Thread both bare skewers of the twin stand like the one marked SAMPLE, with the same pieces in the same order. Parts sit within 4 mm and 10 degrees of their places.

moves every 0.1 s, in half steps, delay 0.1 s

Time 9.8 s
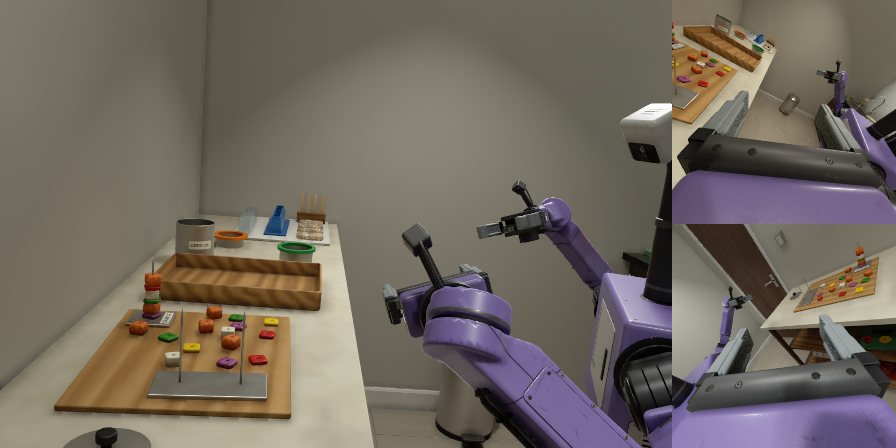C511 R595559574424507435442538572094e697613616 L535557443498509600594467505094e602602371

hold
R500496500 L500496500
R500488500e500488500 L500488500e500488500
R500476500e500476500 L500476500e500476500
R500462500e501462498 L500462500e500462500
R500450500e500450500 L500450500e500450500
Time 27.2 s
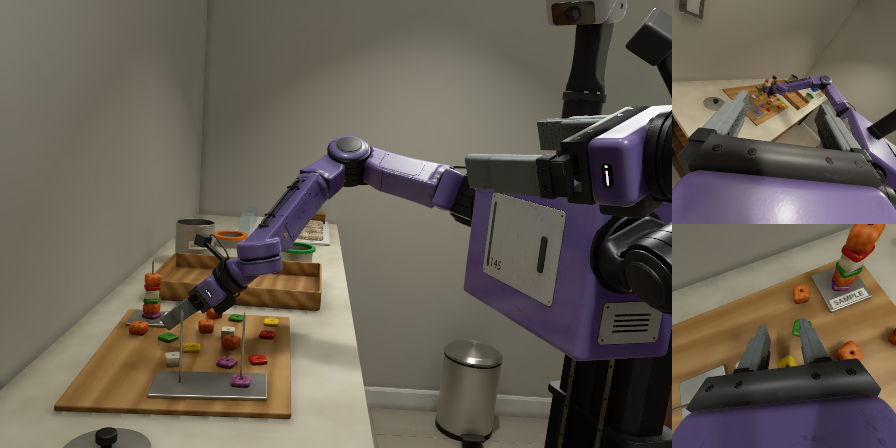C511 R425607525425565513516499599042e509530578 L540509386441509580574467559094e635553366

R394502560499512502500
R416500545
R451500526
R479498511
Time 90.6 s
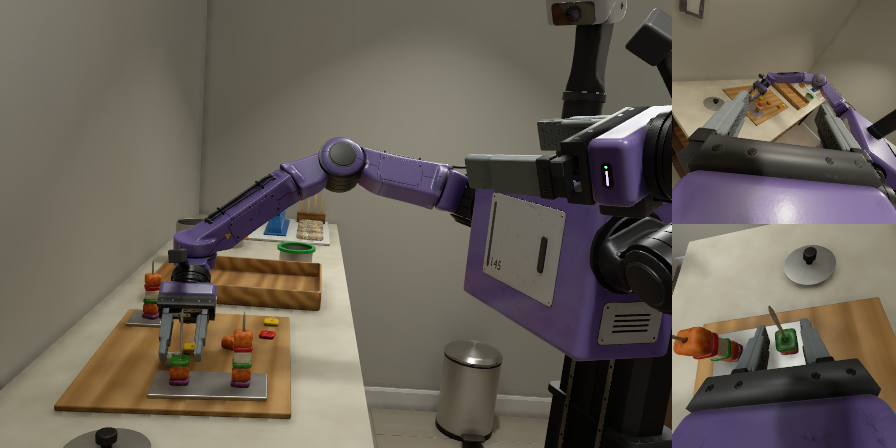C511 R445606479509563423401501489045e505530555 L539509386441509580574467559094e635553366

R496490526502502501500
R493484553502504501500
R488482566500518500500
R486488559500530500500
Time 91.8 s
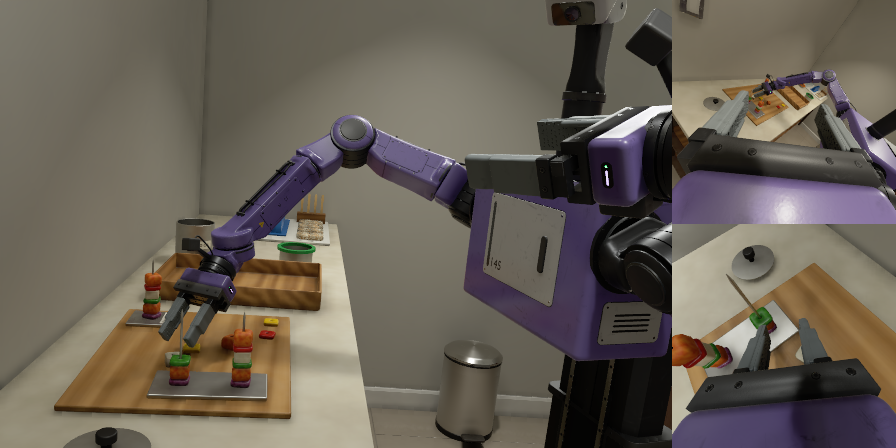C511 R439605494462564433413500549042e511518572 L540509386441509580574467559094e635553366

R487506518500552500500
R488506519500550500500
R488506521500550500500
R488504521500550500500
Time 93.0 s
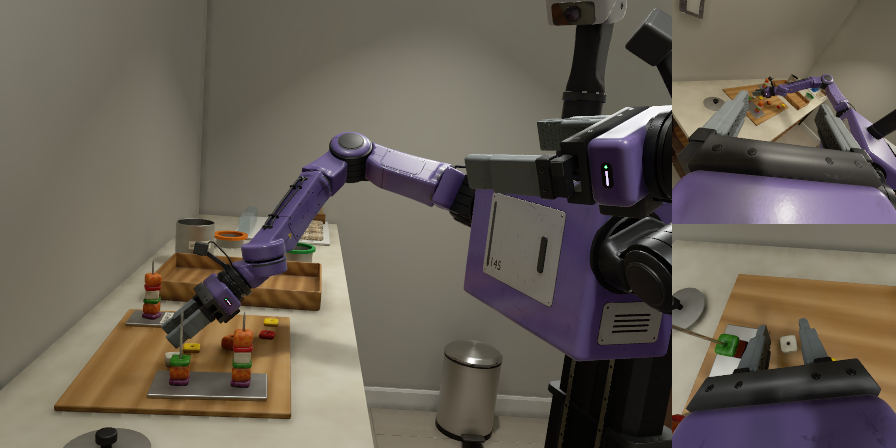C511 R435607501430564468459500591042e510527579 L539509386441509580574467559094e635553366

hold
R502520501
R502542501499500502496
R502556501
R499552502499502502496
R499534502
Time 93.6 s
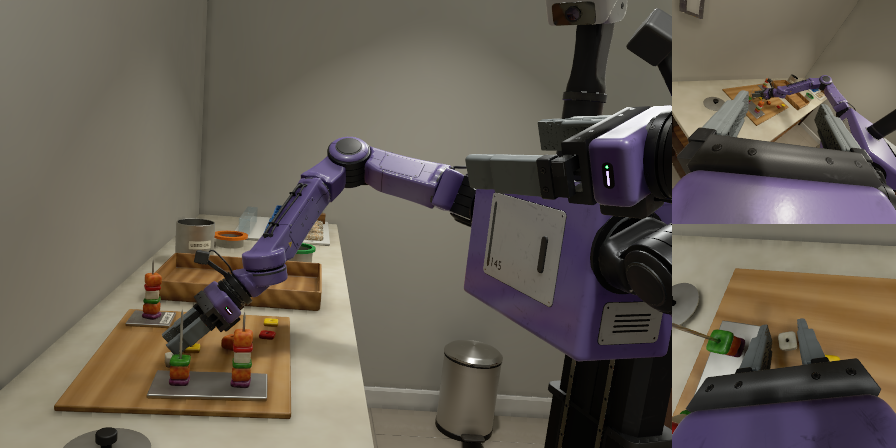C511 R435613501430563468459500591033e509532578 L540509386441509580574467559094e635553366

R500516500500500500496
hold
R502500501500500500496
R502500501500500500500
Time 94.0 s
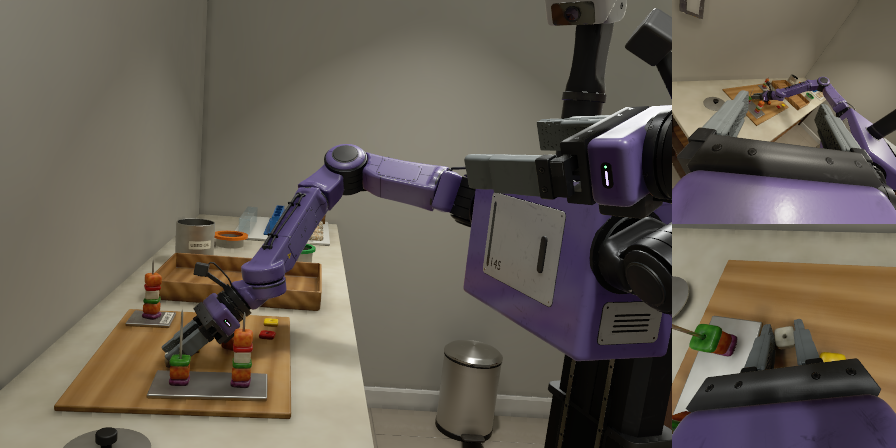C511 R435617501429563468459500591027e509534578 L540509386441509580574467559094e635553366

R500500500500500500496
R500500500
hold
R500484500500498500500
R501458498500492500506
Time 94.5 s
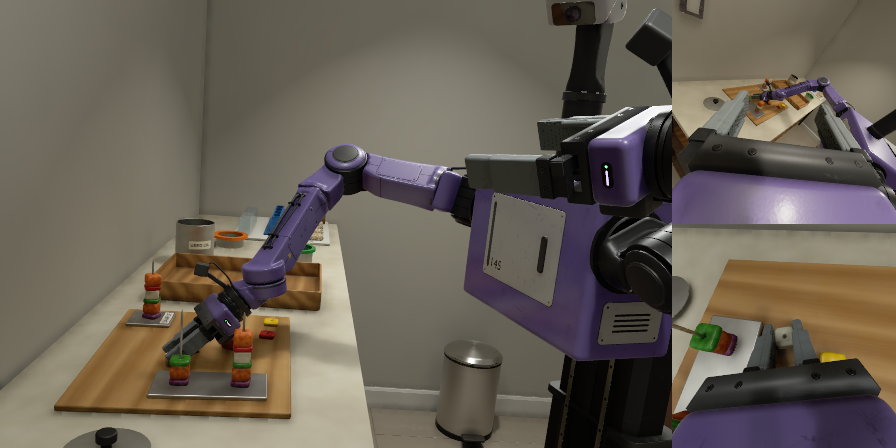C511 R435616501430563468459500591026e509534578 L539509386441509580574467559094e635553366

R502432494500482500500e514448514
R505418487500470500500
R509422482500460500500
R509434476500454500500
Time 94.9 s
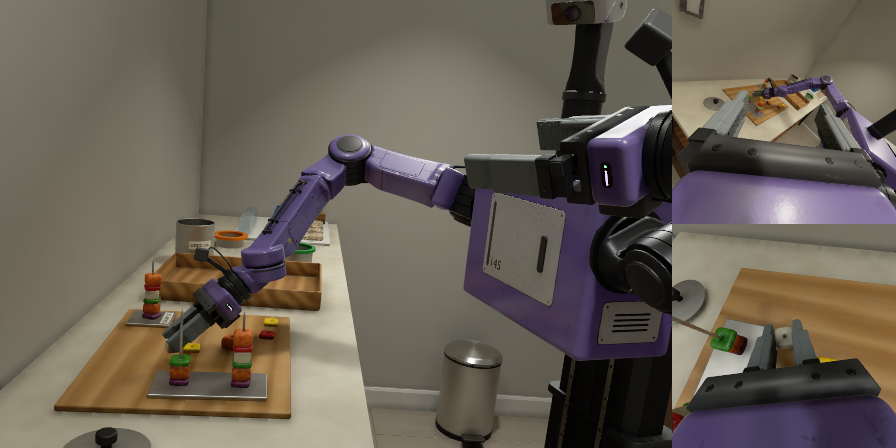C511 R435606500433563461449499586025e512524580 L540509386441509580574467559094e635553367

R512448475501452498500
R510454474500452500500
R509454476500452500500
R511454476498452499500
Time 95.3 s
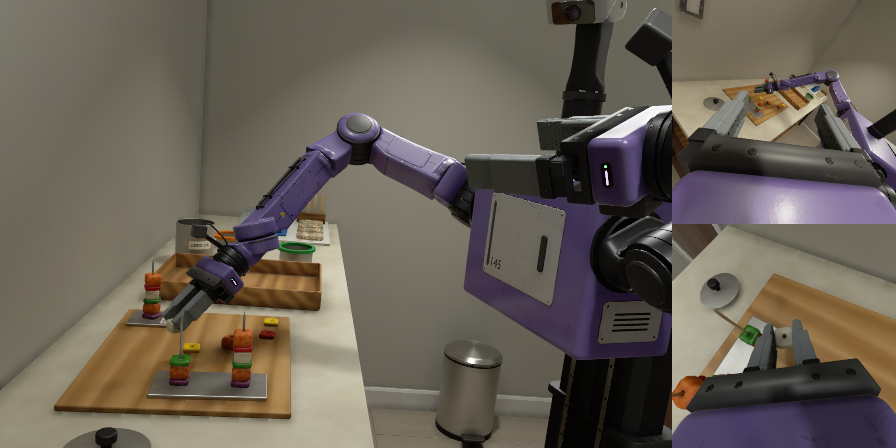C511 R437597496447563444427500569025e514512574 L539509386441509580574467559094e635553367

R513452477500450500500
R515454478500450500500
R515456478500450500500
R514458480501450498500
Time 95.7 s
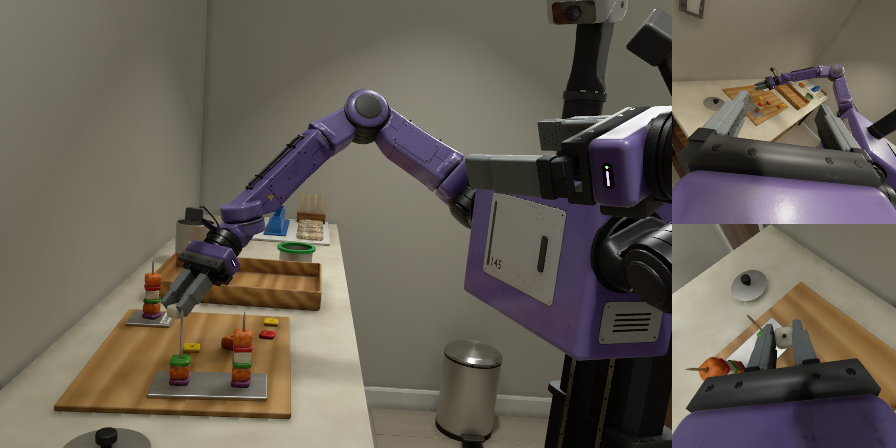C511 R439589492465563431411499545025e516503564 L540509386441509580574467559094e635553367

R514458480501450498500
R514458480500450500500
R517462472500452500500
R521474463500452500500
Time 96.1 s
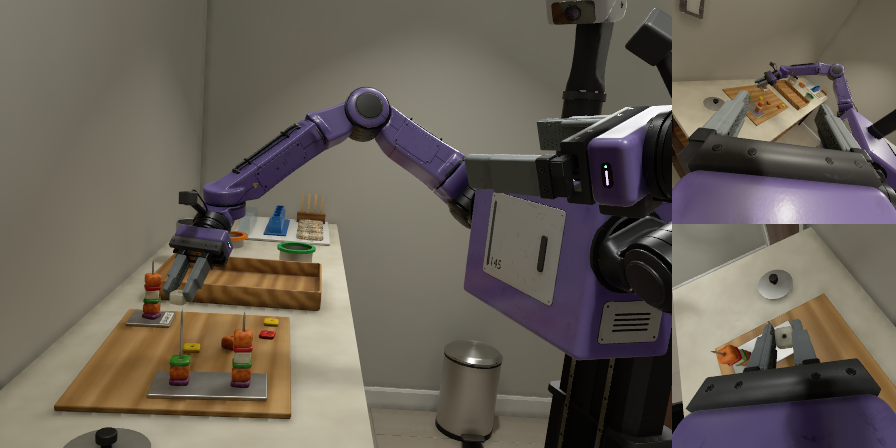C511 R441582488486564424402500518025e515504560 L539509386441509580574467559094e635553367

R521488457500456500500
R520500454500462500500
R514504463498474499500
R509504478
